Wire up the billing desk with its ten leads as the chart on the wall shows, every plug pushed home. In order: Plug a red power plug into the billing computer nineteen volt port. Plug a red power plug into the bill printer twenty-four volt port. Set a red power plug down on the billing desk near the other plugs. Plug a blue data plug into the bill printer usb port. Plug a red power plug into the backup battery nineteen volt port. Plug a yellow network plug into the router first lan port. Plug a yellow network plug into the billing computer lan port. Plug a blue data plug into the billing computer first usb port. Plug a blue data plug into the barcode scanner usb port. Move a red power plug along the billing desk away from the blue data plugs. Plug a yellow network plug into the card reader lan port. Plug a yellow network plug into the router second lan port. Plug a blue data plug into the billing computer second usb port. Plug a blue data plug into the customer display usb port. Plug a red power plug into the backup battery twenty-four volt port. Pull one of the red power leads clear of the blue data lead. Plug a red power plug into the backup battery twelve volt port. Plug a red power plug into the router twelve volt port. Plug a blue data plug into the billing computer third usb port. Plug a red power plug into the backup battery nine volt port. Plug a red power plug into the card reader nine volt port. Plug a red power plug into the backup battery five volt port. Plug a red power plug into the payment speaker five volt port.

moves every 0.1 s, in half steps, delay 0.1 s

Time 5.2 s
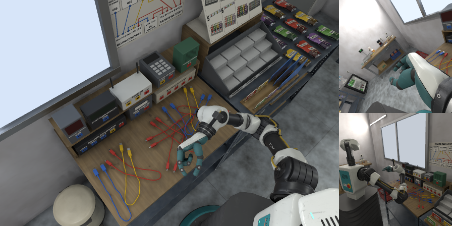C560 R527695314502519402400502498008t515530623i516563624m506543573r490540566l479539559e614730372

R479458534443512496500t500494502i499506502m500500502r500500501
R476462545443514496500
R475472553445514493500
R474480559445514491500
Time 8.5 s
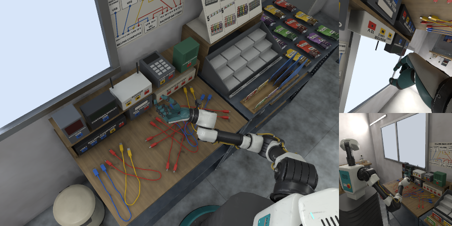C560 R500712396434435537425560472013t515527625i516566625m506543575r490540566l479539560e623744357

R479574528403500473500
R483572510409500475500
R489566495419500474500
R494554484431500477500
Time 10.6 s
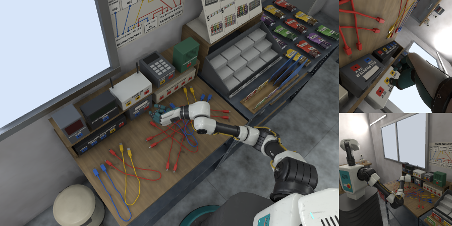C560 R495739398426518564440524424013t515527625i516566625m506543575r490540566l479539560e618741362

R509530509481506490500
R509530509475506486500
R509530509470506483500
R509532511468506481500
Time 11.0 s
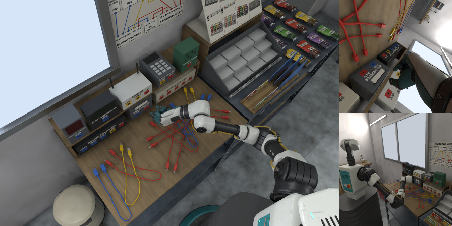C560 R497745400429531564439519423013t515527625i516566625m506543575r490540566l479539560e618740363

R509536511466506481500
R511538513466506481500
R509536511468504483500
R509532509472502485500
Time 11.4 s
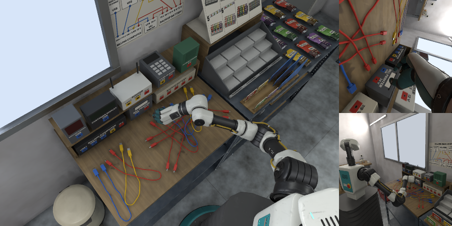C560 R499754403438554557437509423013t515527625i516566625m506543575r490540566l479539560e615737366

R509530509477502486500
R509528509481500490500
R507526505487500493500
R504520504
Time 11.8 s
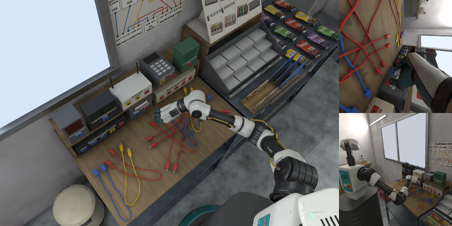C560 R501763405445570546437501422013t515527625i516566625m506543575r490540566l479539560e612736367

R504514502
R504508502
hold
R502498498
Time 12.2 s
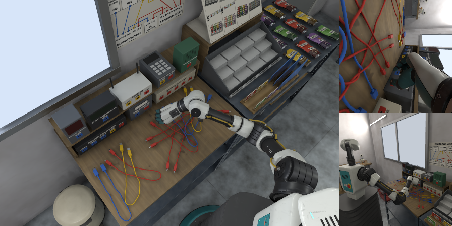C560 R502766406445571545437500422013t515527625i516566625m506543575r490540566l479539560e611737367

hold
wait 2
R500508496
R502520496500498500500
R502528496
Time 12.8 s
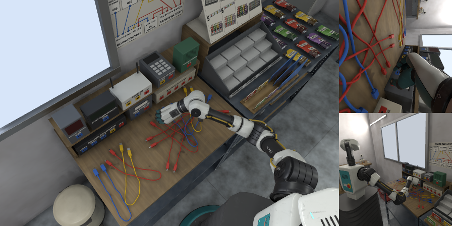C560 R502767406445571545437501422013t515527625i516566625m506543575r490540566l479539560e611737367

R502528498
R500528496
R500524498
R500518498
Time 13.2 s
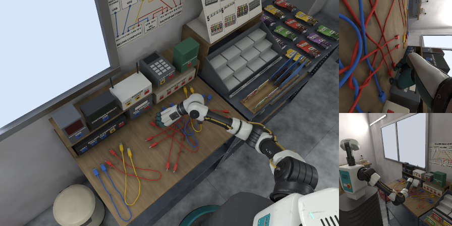C560 R502773406445571544438500422013t515527625i516566625m506543575r490540566l479539560e611739364

R500510498
R502504498
R502504498
Ri500501500
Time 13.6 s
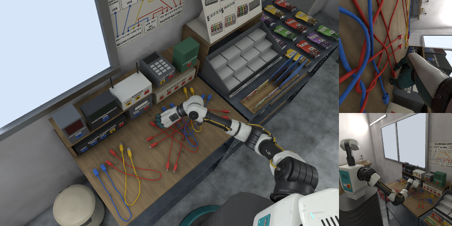C560 R502776406444570545437500422013t514527625i515566625m506543575r490540566l479539560e610741363

Ri500502500
hold
R502502498t501506500i501496501
R502500498
R502498498t501506500
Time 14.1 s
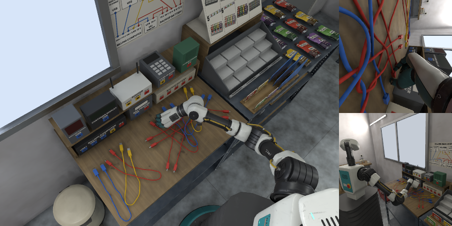C560 R502776406444570545437500422009t515530625i515565626m506543575r490540566l479539560e610741363

Rt500505500i501492500
Rt500505500i501491499
Rt500505500i501490499
Rt500502500i501492499
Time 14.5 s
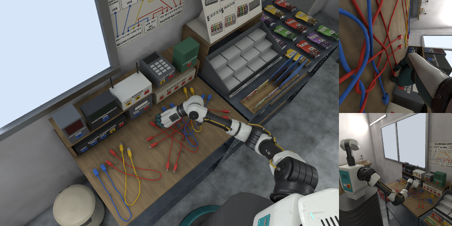C560 R502776406444570544438500422002t515535625i515560627m506543575r490540566l479539560e610740364

Rt501510496i503486495m500500498r500500499l500500499
Rt502521492i504477490m500500497r500500497l501500497
Rt503528487i506471485m500500497
Rt503527488i505472486m500500497r500500497
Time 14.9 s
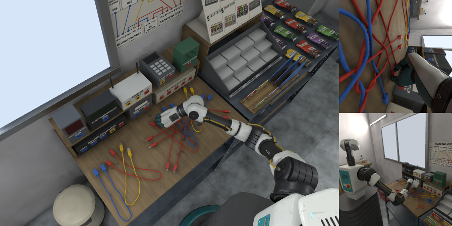C560 R502776406444570544438500422000t515536624i517558626m506543572r490540564l479539558e610740364

Ri505471486m500500497r500500497l501500497
Rm500500497
R502498498500498500500m500500497r500500497
R502482498502496498500m500500497r500500497l500500498
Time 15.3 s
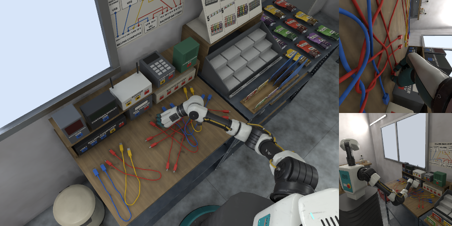C560 R502776406444570544438500422000t515536624i516558626m506544569r490540561l479539555e610740364

R502460500504492496500
R500432498509488493500t503519493i504478491m500500497r500501497l500500498
R500414496511486491500t502512496i502486495m500500497l500501498
R501398492513484491500
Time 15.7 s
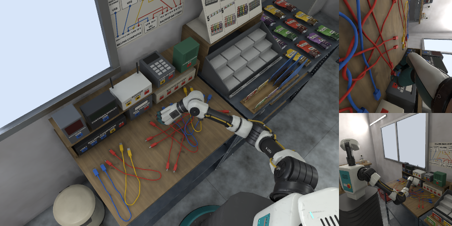C560 R502767406444570544443505418000t515536624i516558626m506544566r490540558l479539553e610737366

R503386490513482491500i502485495m500501498r500501499
R505384485513482491500t502513496m500501498l500501499
R504384483515484492500t503516495i503483494r500501499
R504382483516486494500t503519493i504480492r499501499l500501499
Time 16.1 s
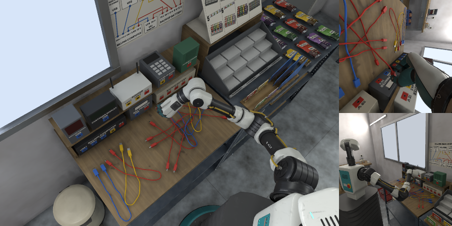C560 R503742403443569544455518413001t515535624i516558626m506545563r490541557l478541551e608727375

R504384483514490497500t502517494i503482493r499501499
R502382484512492499500t501513496i501485495r499502499l500501500
R502384484510492501500t502513496
R502382484511494505500i502486495
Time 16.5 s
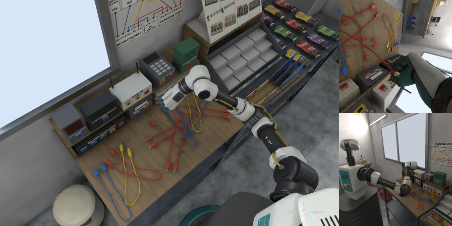C560 R503722401441566546461526412001t515536624i516558626m506545563r490543556l478542551e604721378

R502382484511496507500
R500384482509496511500
R500386482507496513500
R504386481508498515500
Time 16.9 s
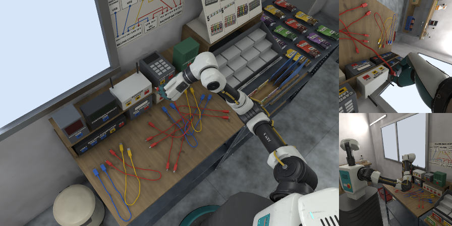C560 R503695398435558548462530412001t516535624i516558626m506545563r490543556l478542551e595713381

R506384481508498515500
R510386481506498518500
R512384479506498520500
R518388476508498519500t502515495i503484495
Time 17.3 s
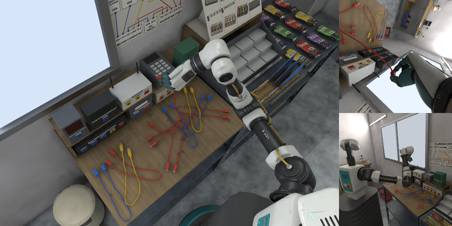C560 R505672395428548550459529413001t516535624i516558626m506545563r490543556l478542551e589705383

R522386474508498519500t501514495i502486495
R525390471508498519500
R529392469508496519500
R537398464510496519500
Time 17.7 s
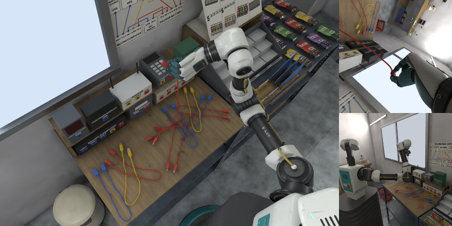C560 R510649389421535551457528414001t516536624i516558626m506545563r490543556l478542551e584696384

R540408460510496517500
R539426452509494513500
R535444446511492507500
R525466445510490503500
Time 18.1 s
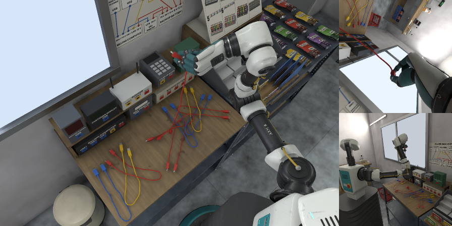C560 R518634381416524549458530414001t516536624i516558626m506545563r490543556l478542551e582688384

R513482450508490501500
R505492467
hold
hold
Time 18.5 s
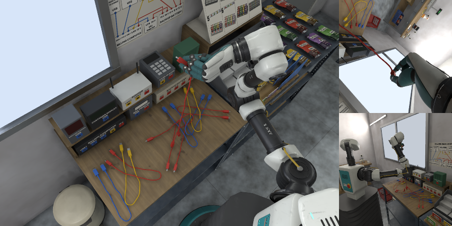C560 R519632374414522546461532414001t516536624i516558626m506545563r490543556l478542551e580687384

hold
hold
hold
hold
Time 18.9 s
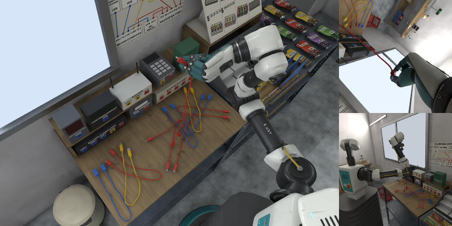C560 R519632374414522546462532414001t516536624i516558626m506545563r490543556l478542551e580687384

hold
hold
hold
hold
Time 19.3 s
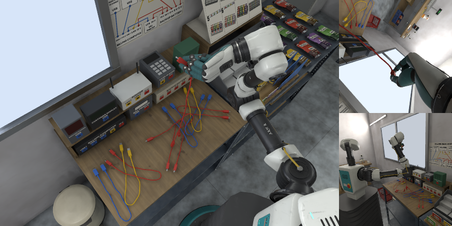C560 R519632374414522546462532413001t516536624i516558626m506545563r490543556l478542551e580687384

hold
hold
hold
hold
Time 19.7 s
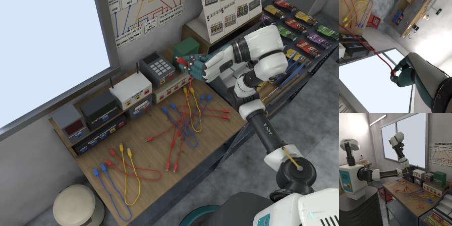C560 R519632374414522546462532413001t516536624i516558626m506545563r490543556l478542551e580687384

hold
hold
hold
hold
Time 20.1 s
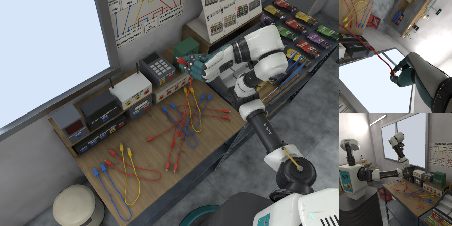C560 R519632374414522546462532413001t516536624i516558626m506545563r490543556l478542551e580687384

hold
hold
hold
hold
hold
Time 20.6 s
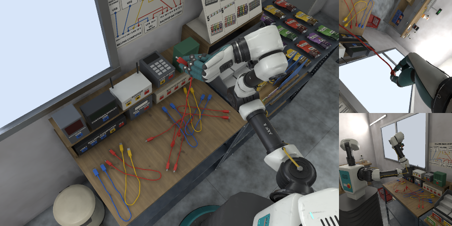C560 R519632374414522546462532414001t516536624i516558626m506545563r490543556l478542551e580687384

Rt501512496i503484495
hold
hold
hold
